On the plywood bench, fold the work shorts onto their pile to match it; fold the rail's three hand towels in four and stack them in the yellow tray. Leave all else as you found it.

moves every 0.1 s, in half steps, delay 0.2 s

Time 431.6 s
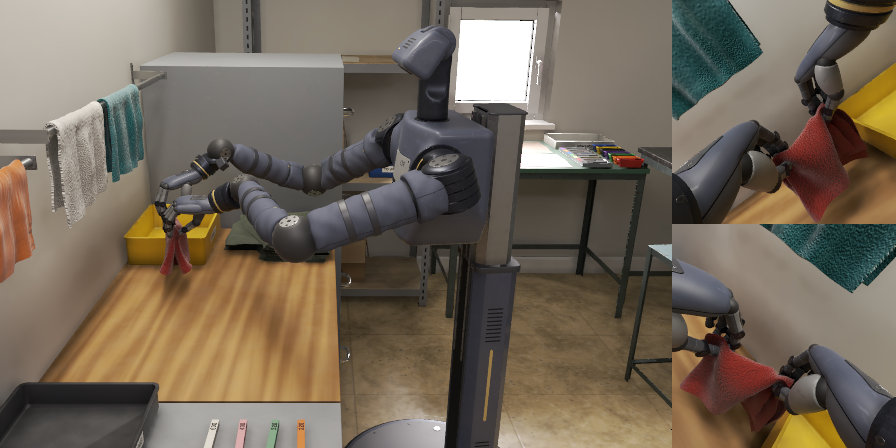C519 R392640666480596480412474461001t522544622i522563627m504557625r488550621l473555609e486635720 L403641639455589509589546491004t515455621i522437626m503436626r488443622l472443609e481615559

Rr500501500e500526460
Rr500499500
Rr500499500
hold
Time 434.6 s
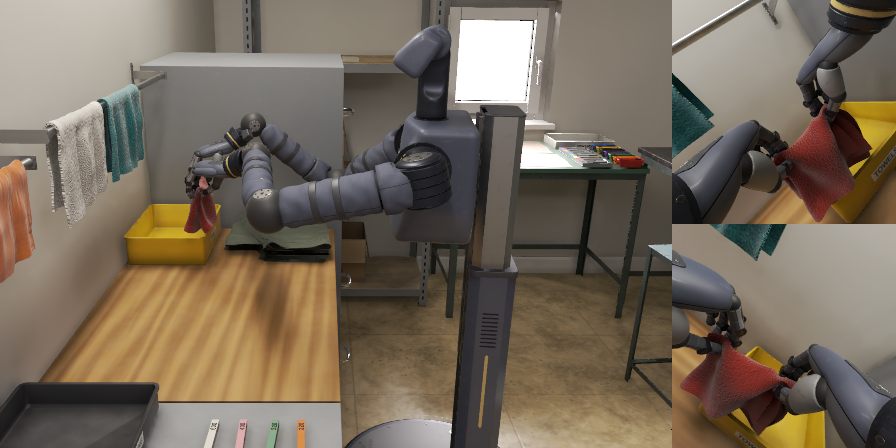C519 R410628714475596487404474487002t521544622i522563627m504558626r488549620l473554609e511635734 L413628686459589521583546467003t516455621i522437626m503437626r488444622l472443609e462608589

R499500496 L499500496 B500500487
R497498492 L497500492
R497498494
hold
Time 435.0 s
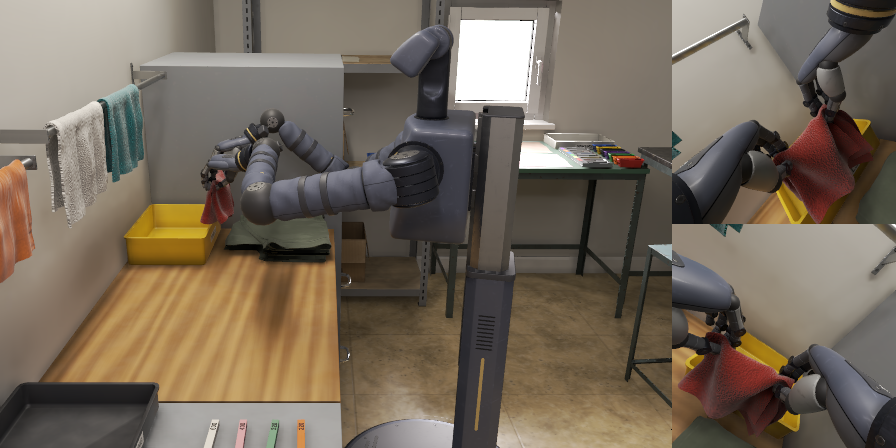C519 R417628726474596489404473495002t520544622i522563627m504558626r488549620l473554609e517635737 L417628697461589524580546461003t516455621i522437626m503437626r488444622l472443609e460609595

hold
hold
hold
hold
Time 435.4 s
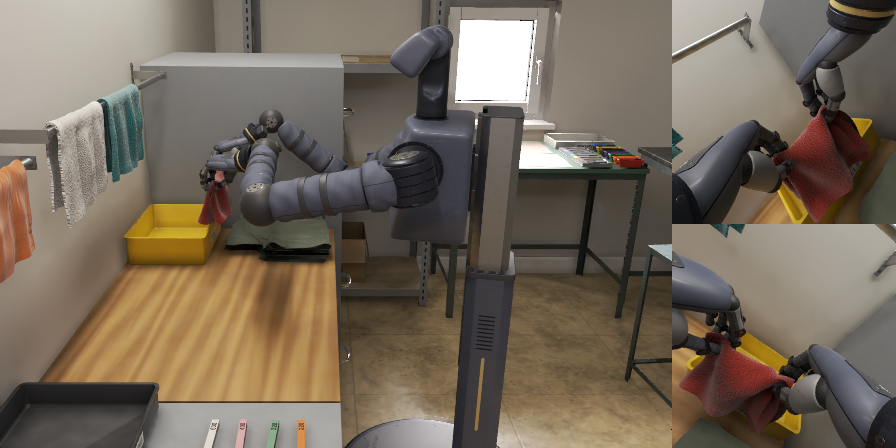C519 R417628725474596489404474495002t520544622i522563627m504558626r488549620l473554609e516635737 L417628696461589524580546461003t516455621i522437626m503437626r488444622l472443609e460609594

R500500498 L500500498
R500508500 L500508500
R500520498 L500520500
R498532498 L498532498
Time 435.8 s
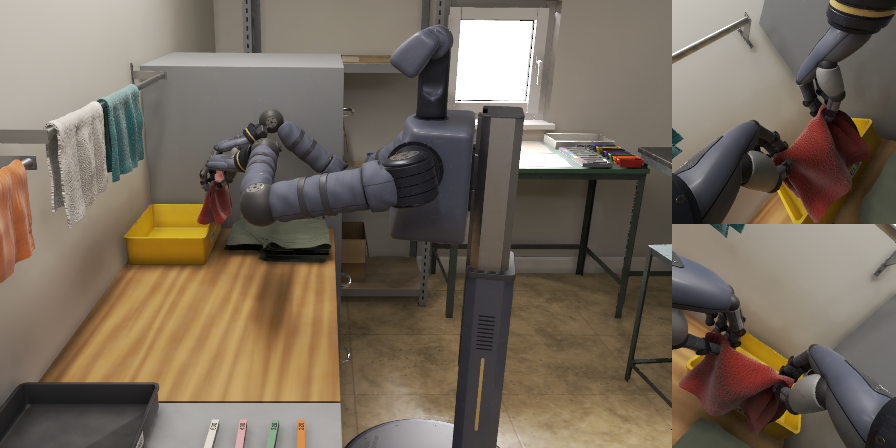C519 R416628725474596489404474495002t520544622i522563627m504558626r488549620l473554609e516635737 L417628696461589524580546461003t516455621i522437626m503437626r488444622l472443609e460609594

R498540498 L498540498
R498544498 L498544498
R498546498 L498544498
R498546498 L498544498
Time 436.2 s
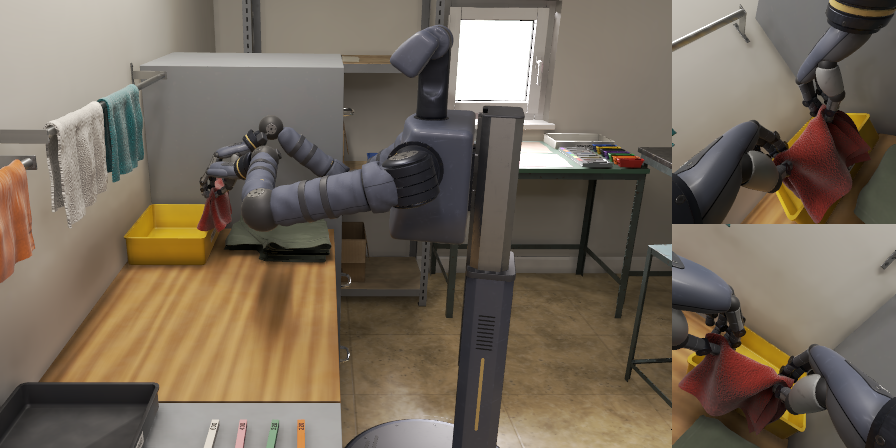C519 R416635725474596489404474495002t520544622i522563627m504558626r488549620l473554609e519639736 L417636696461589524580546461003t516455621i522437626m503437626r488444622l472443609e462614594

R498544498 L498542498e504514501
R498536498502500498500 L498536498498500500500
R500524498 L498524500
R500512500500500500500
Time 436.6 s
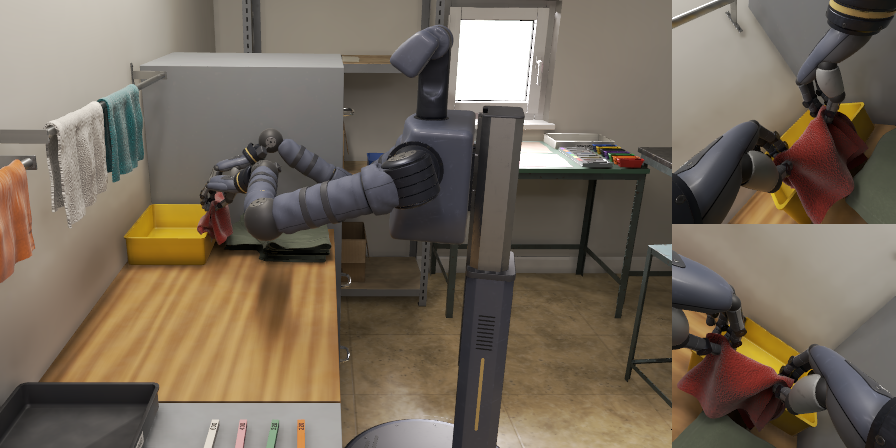C519 R416645725475596489404474495002t520544622i522563627m504558626r488549620l473554609e522642734 L416645696461589524580545461003t516455621i522437626m503437626r488444622l472443609e463617593

hold
L502500500
hold
B501500500
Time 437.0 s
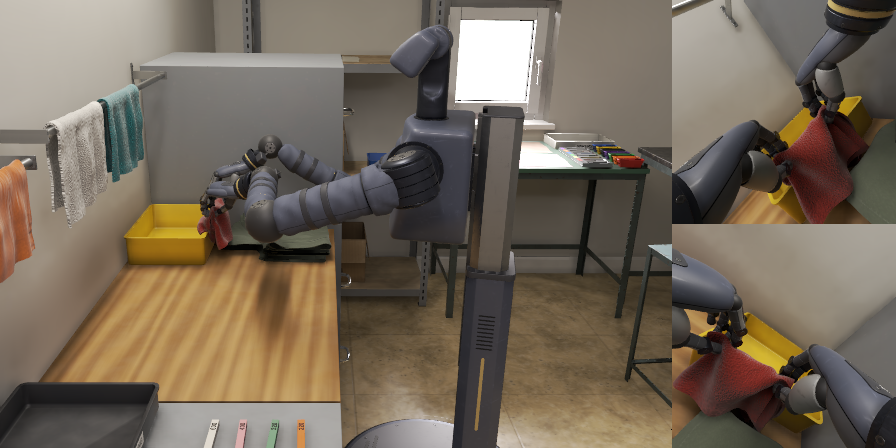C519 R416647725475596489404474494002t520544622i522563627m504558626r488549620l473554609e522643734 L416647696461589523580545460003t516455621i522437626m503437626r488444622l472443609e463618594

B510500500
B525500500
B539500500
B547500500
B546500500
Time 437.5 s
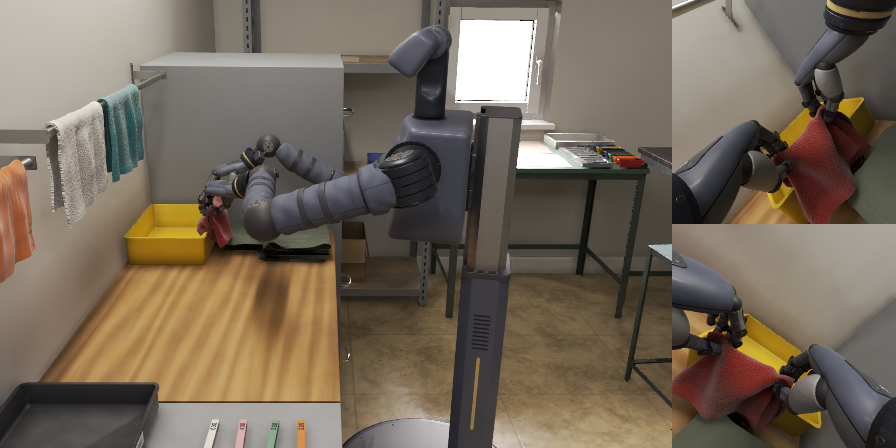C519 R410646726474596490404474494002t520544622i522563627m504558626r488549620l473554609e513643736 L411646697461589523580546461003t516455621i522437626m503437626r488444622l472443609e454618596

B535500500
B518500500
hold
hold
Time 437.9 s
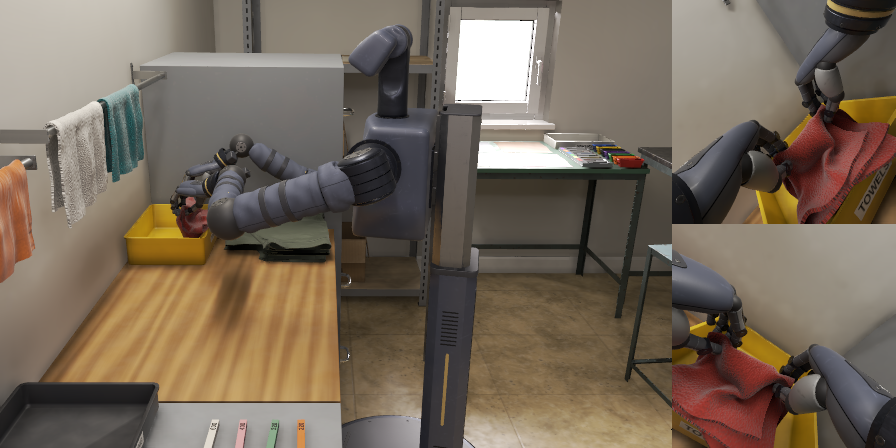C519 R391649730476596489403475494002t520544622i522563627m504558626r488549620l473554609e498643739 L392649701462590523580544460003t516455621i522437626m503437626r488444622l472443609e440618599

hold
hold
R490508501
hold
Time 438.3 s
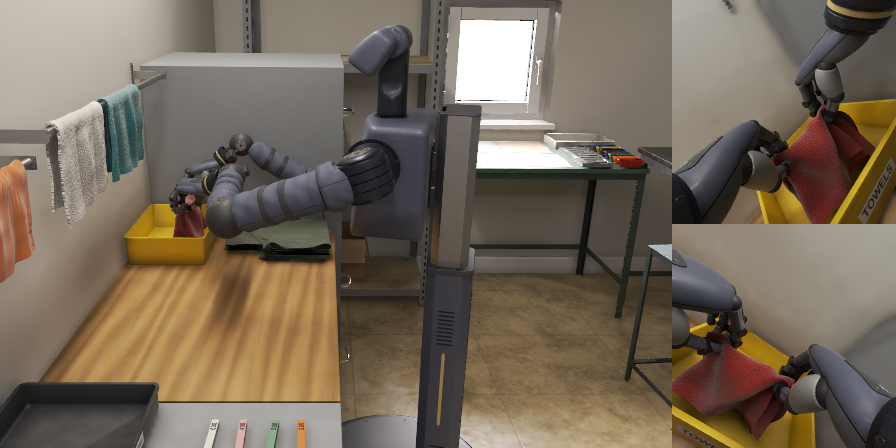C519 R394646730474596490404474494002t520544622i522563627m504558626r488549620l473554609e499643739 L394646701461589524580546460003t516455621i522437626m503437626r488444622l472443609e440618599

hold
L506494497
hold
hold
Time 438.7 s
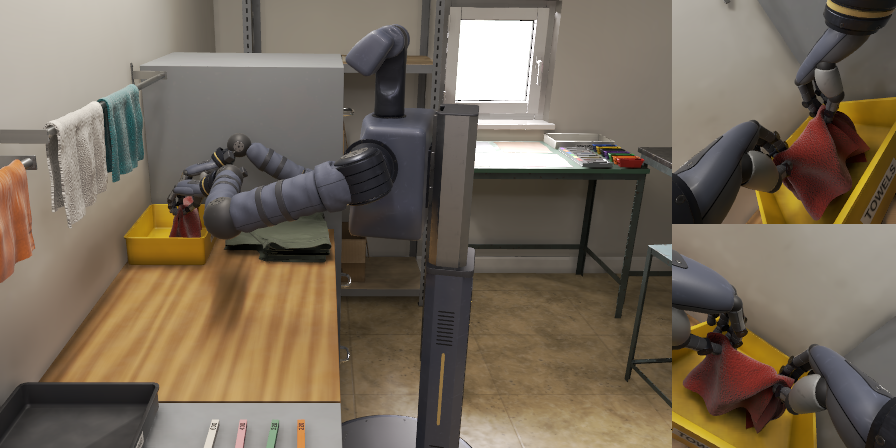C519 R392648730475596489403474494002t520544622i522563627m504558626r488549620l473554609e499643739 L393648701461589523580545460003t516455621i522437626m503437626r488444622l472443609e440618599

hold
hold
hold
hold
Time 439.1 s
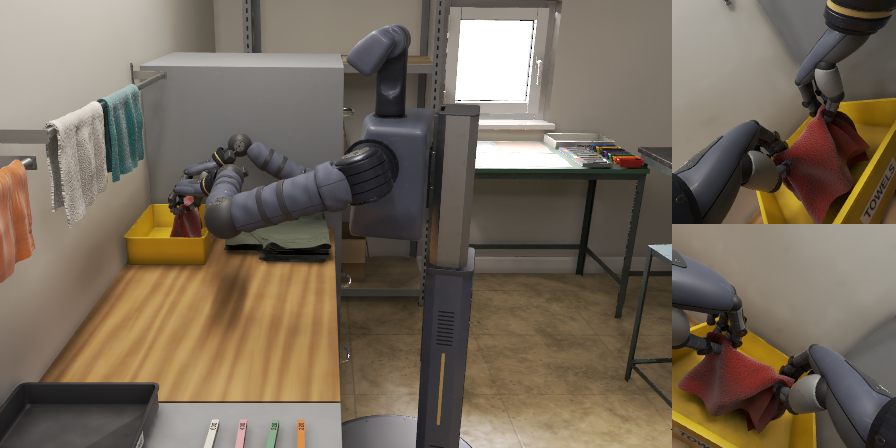C519 R392648730475596489404474494002t520544622i522563627m504558626r488549620l473554609e499643739 L393648701461589523580545460003t516455621i522437626m503437626r488444622l472443609e440618599

L500500500
hold
hold
hold
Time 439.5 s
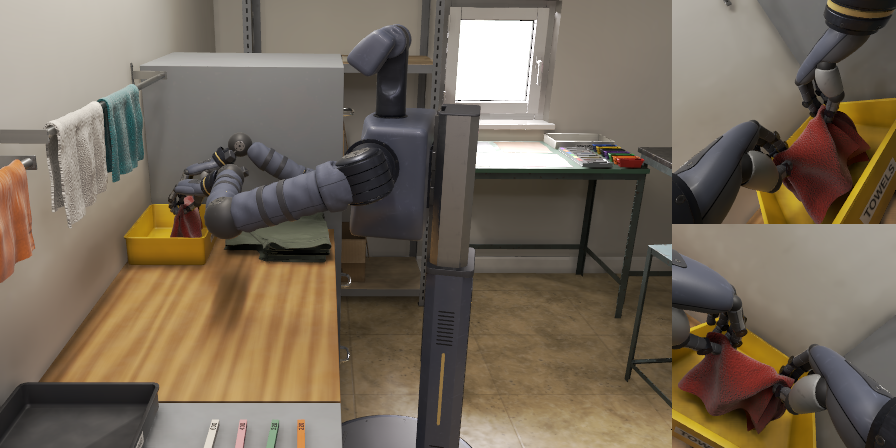C519 R392647730475596489404474494002t520544622i522563627m504558626r488549620l473554609e499643739 L393647701461589523580545460003t516455621i522437626m503437626r488444622l472443609e440618599

hold
hold
hold
R496504499 L496504499
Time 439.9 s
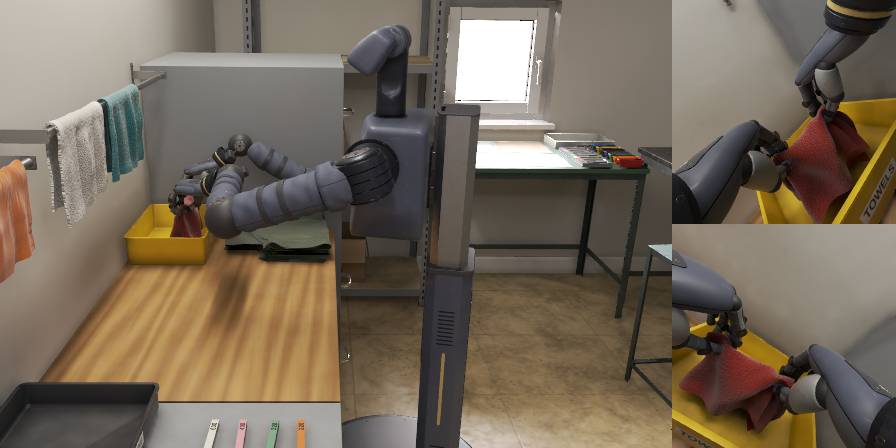C519 R392647730475596489404474494002t520544622i522563627m504558626r488549620l473554609e499643739 L393647701461589523580545460003t516455621i522437626m503437626r488444622l472443609e440618599

R490510501 L490510501
R482518499500500498500 L484520500498500500500
R478524499 L480524501
R478528501500500498500 L476526501498500500500
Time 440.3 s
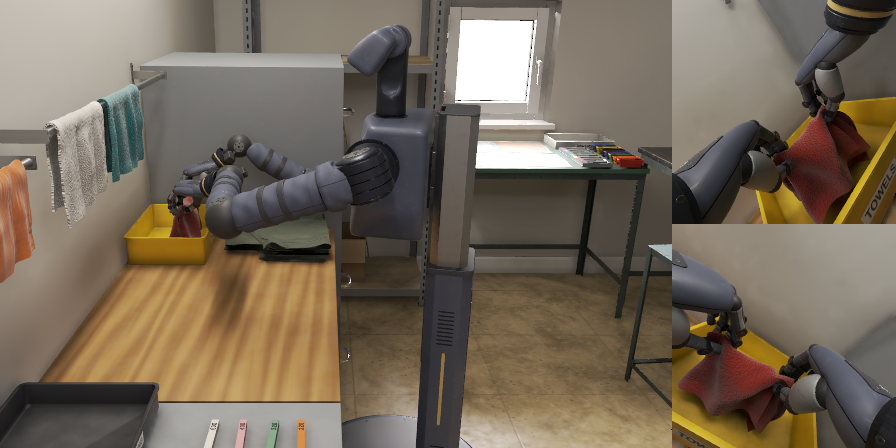C519 R391649730475596489403475494002t520544622i522563627m504558626r488549620l473554609e497643738 L392649701461589523580545460003t516455621i522437626m503437626r488444622l472443609e440619599

R480528501 L478526501498500500500
R480526499 L480528499498500498500
R480528499 L480528499
R480530499 L480528499
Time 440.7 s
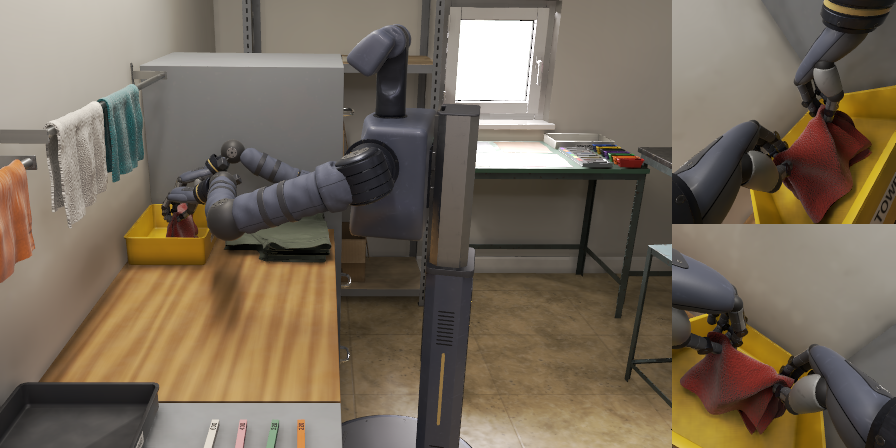C519 R386655730477597489403476494002t520544622i522563627m504558626r488549620l473554609e495642736 L387655701462590521580544460003t516455621i522437626m503437626r488444622l472443609e441620601

R480530499 L480530499498500500500
R480528499 L480530499
R480526499 L478526499498500498500
R478526499 L478526499e502496512
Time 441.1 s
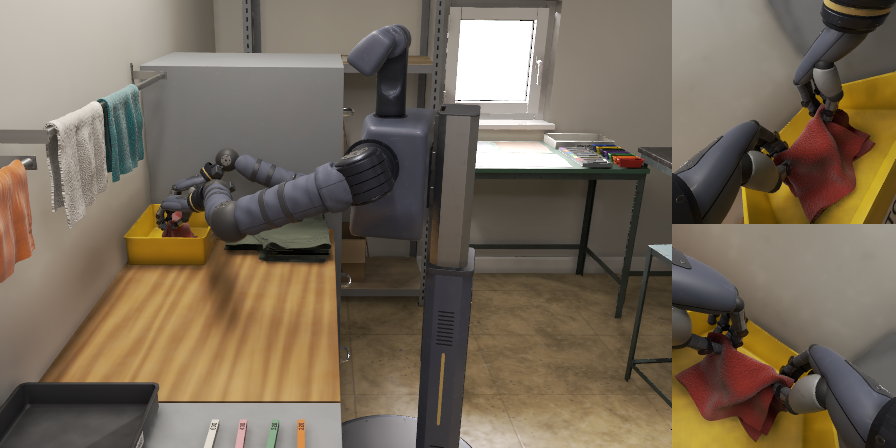C519 R382661730477597489403476494002t520544622i522563627m504558626r488549620l473554609e492642734 L382661701463591521581542459003t516455621i522437626m503437626r488444622l472443609e443622603

R476526499 L476524499498500500500
R476526501 L474524500
R474524500 L474524500498500500500
R472522498 L474522498
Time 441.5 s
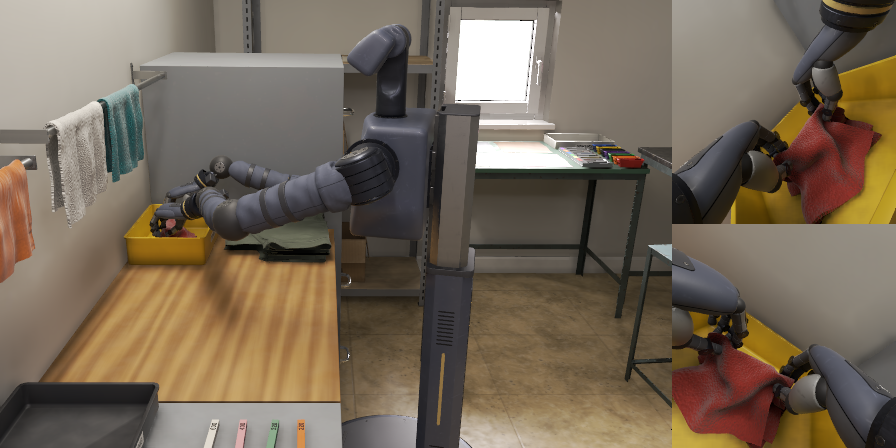C519 R377667730477597489403476494002t520544622i522563627m504558626r488549620l473554609e489641731 L377667701464591519581541459003t516455621i522437626m503437626r488444622l472443609e443621607

R474520498 L474520498
R478516499 L476516499
R484512502 L482512499
R490508501 L490508499
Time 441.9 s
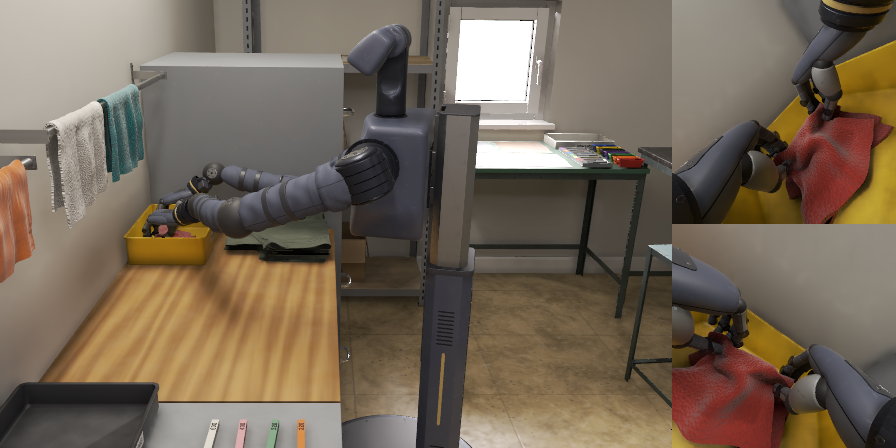C519 R371672729477597489403476494001t520544622i522564627m504558626r488549620l473554609e484638728 L372671701464591519581541458003t516455621i522437626m503437626r488444622l472443609e445622611

R496504499
hold
hold
hold
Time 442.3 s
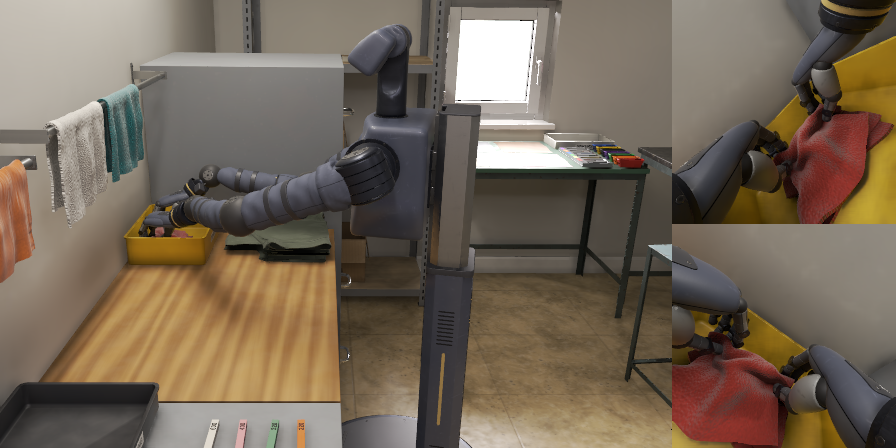C519 R370672729476597489403476494001t520544622i522564627m504558626r488549620l473554609e483637727 L370672701464591519581541458003t516455621i522437626m503437626r488444622l472443609e446622612

R502494500 L502496498
R506486501500500498500 L506488497
R512476500 L512478498
R518468499 L516470498
R520462501500500498500 L521464497500500498500
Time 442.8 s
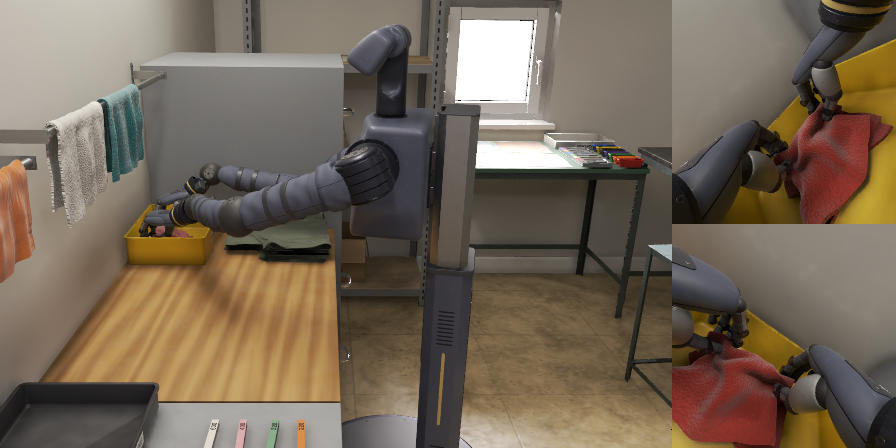C519 R371670729477597489403477494002t520544622i522564627m504558626r488549620l473554609e484637728 L372670701464591519581541458003t516455621i522437626m503437626r488444622l472443609e444621610

R520462501 L523464497
R520464499500500498500 L521466497
R522468499 L520466499e488486484
R522464499 L522464499500498498500e490484484
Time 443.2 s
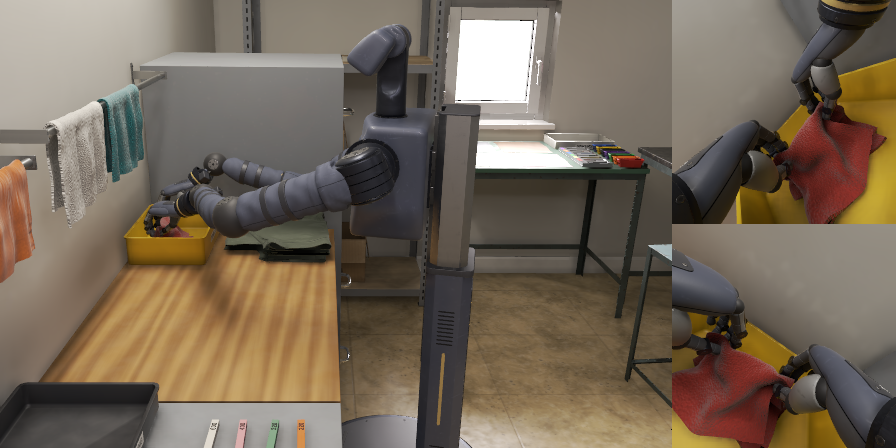C519 R376662729478597490403477494002t520544622i522563627m504558626r488549620l473554609e487638731 L376662700465592519582540458003t516455621i522437626m503437626r488444622l472443609e442620605

R525464497500500498500 L525462497e490484486
R525462497 L525464497500500498500
R525464497 L523464497498500498500
R525466497 L525466497498500498500
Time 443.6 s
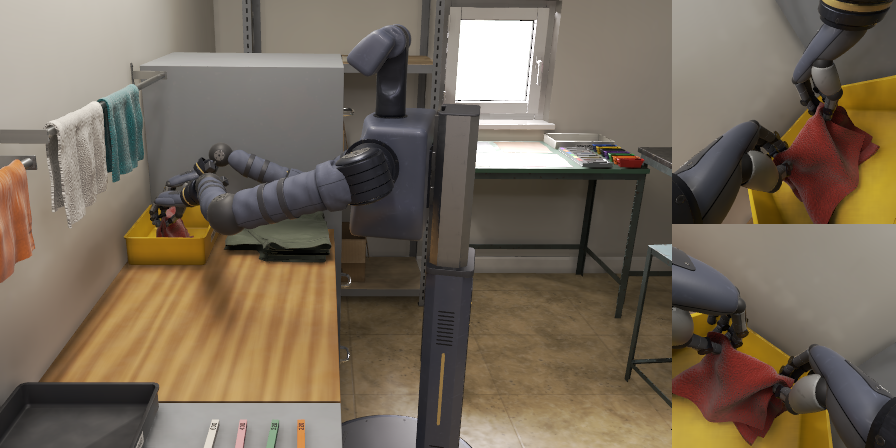C519 R381655729479597490403478494002t520544622i522563627m504558626r488549620l473554609e489639734 L381655700465592519582539459003t516455621i522437626m503437626r488444622l472443609e440617602

R527470498500498498500 L527468498498500498500
R529472498 L529474498
R531476496500500498500 L531476496498500498500
R535482497501500496500 L535480497
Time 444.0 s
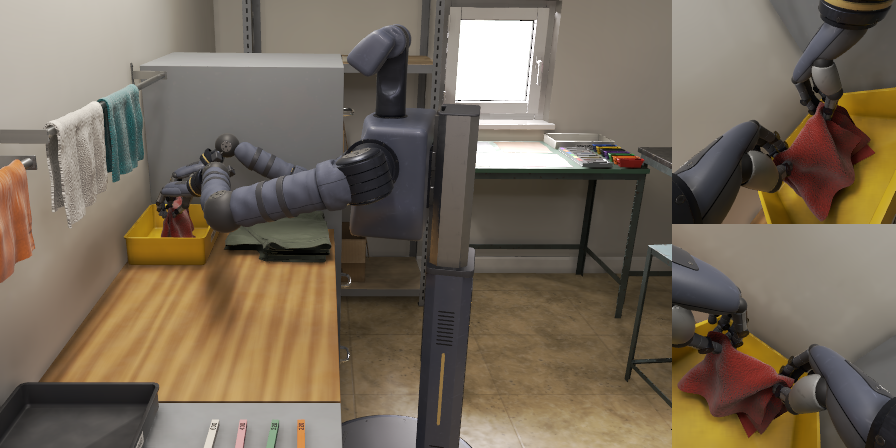C519 R385649728479597490403479493002t520544622i522563627m504558626r488549620l473554609e491639736 L386649700467593518583538459004t516455621i522437626m503437626r488444622l472443609e439615601

R539484497 L539484497498500498500t503476487e497494492
R539486497499500496500 L541488496e497494492
R539490497499500496500 L541490496498500498500e499500494
R535500497501500496500 L537500497e501504496
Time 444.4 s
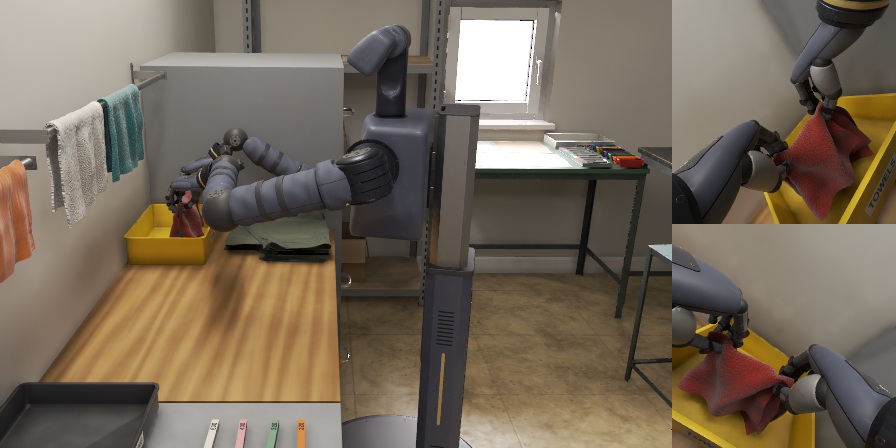C519 R394644728482598490402481494002t520544622i522563627m504558626r488549620l473554609e496640740 L395645699468593517583536458004t516455621i522437626m503437626r488444622l472443609e438614599

R531510498501500496500 L531510498499500496500
R524524499501500496500 L522524501
R518534501501498496500 L518534501
R510526501 L510526499
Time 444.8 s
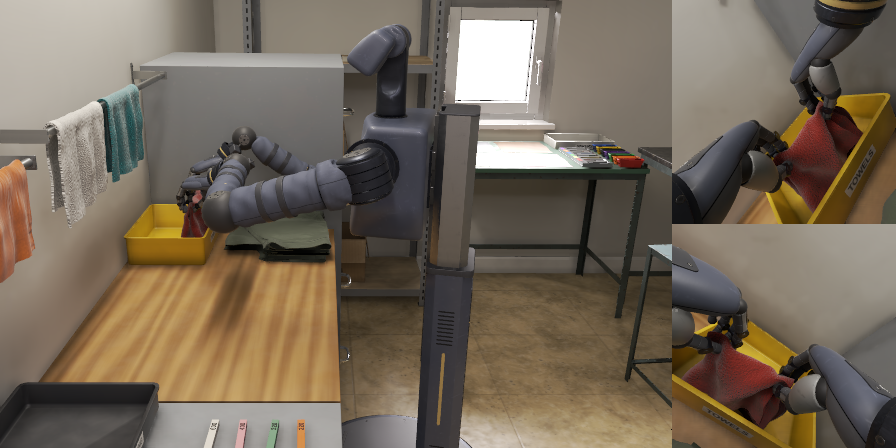C519 R401646727484598490402483494002t520544622i522563627m504558626r488549620l473554609e501643741 L401647699470594517584534458004t516455621i522437626m503437626r488444622l472443609e439615599

hold
hold
L500500500
L500500500
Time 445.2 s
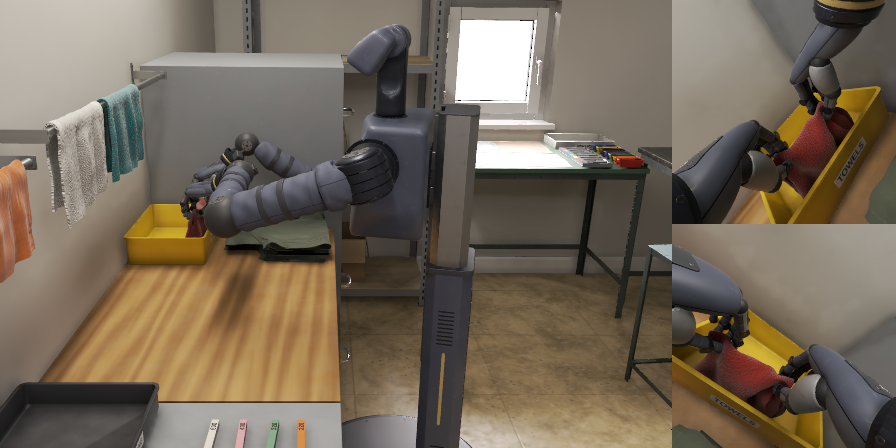C519 R402650727485598490402484493002t520544622i522563627m504558626r488549620l473554609e503644741 L403650699470594517584534458004t516455621i522437626m503437626r488444622l472443609e440617599

hold
hold
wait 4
R492516501 L492514499
R484530502 L484530500
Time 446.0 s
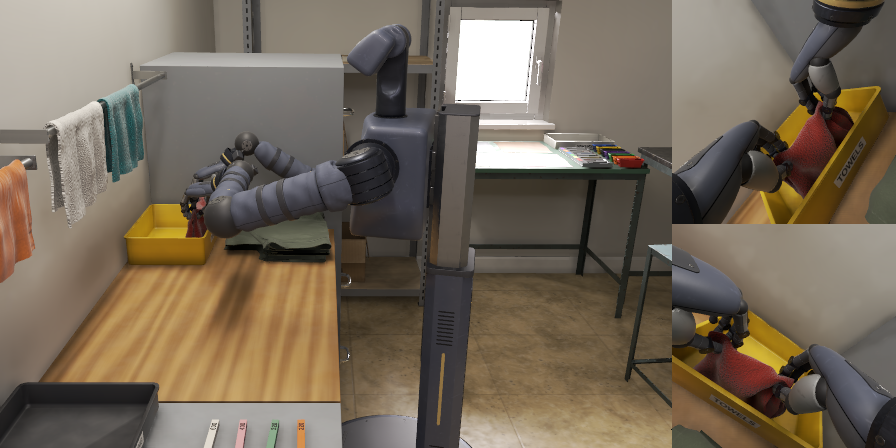C519 R402650727485598490402484493002t520544622i522563627m504558626r488549620l473554609e503644741 L403650699470594517584534458004t516455621i522437626m503437626r488444622l472443609e440617599

R478534501 L477534503
R471526502 L471526504
R467518503 L467518503e501500504
R465514503500502502500 L465514503502500502500e499496504
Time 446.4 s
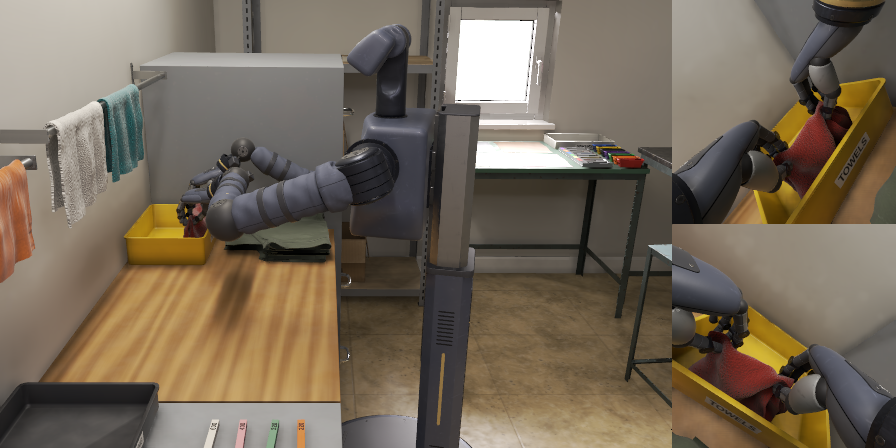C519 R397656728485598490401484493002t520544622i522563627m504558626r488549620l473554609e501644739 L398656699470594516584534458004t516455621i522437626m503437626r488444622l472443609e441620599

R461512503499502504500 L461512503501500504500e499494506
R461512505499500504500 L459512502501500504500
R461514505499500504500 L462514501
R463516503499500506500 L465518501502500502500
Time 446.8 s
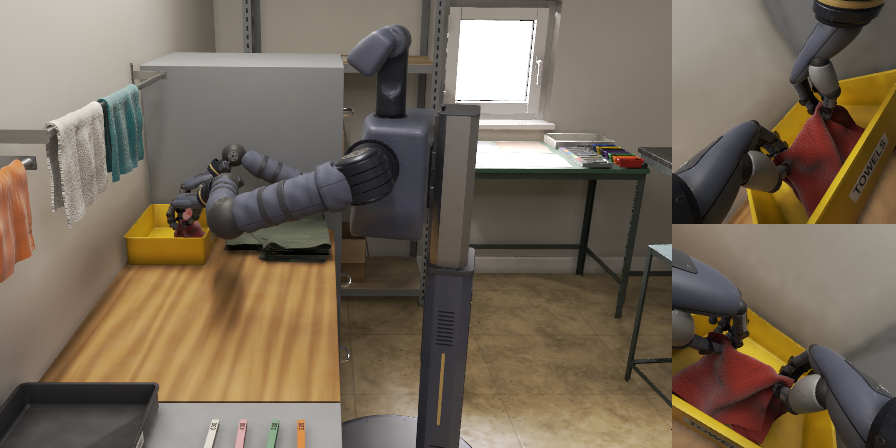C519 R390658729484598490402483493002t520544622i522563627m504558626r488549620l473554609e497643737 L391659700468593517583536458004t516455621i522437626m503437626r488445622l472443609e441619601

R467520501501500506500 L467520501501500504500
R469522502 L467520501
R469524502499502504500 L467522501499500504500
R467524501499502506500 L468524499499500506500
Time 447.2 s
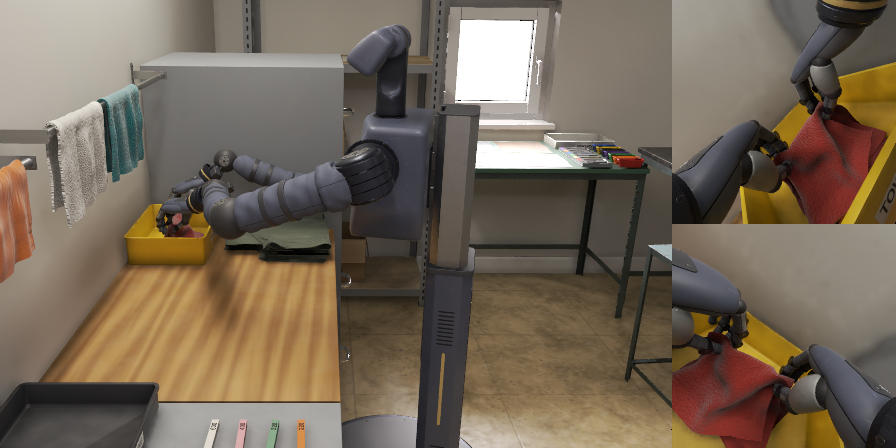C519 R382663729480598490402480493002t520544622i522563627m504558626r488549620l473554609e491641733 L382663700467593518583538458003t516455621i522437626m503437626r488444622l472443609e442620604

R467524501 L470526500
R469524502501500504500 L470524500501500504500
R470524500i498475490 L470524500
R469524502499500504500 L470524500502500502500
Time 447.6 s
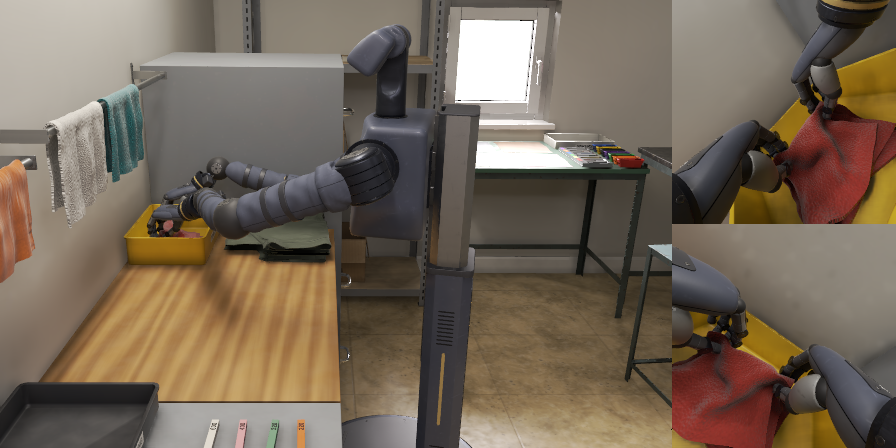C519 R375668729477597490403477494001t520544622i522563627m504558626r488549620l473554609e487640730 L375668701464591518581540458003t516455621i522437626m503437626r488444622l472443609e444621608

R476520501 L474520498
R482514499 L482514499
Rm500490495 L490506499
hold
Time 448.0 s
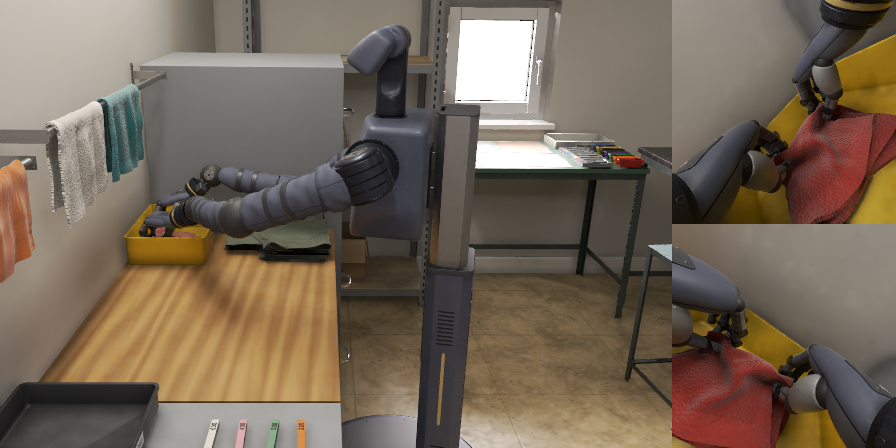C519 R369673730476596489403475494001t522544622i525563627m504558625r488549620l473554609e483637727 L370673701463591519581541458003t516455621i522437626m503437626r488444622l472443609e446622612

R500500502
hold
hold
hold
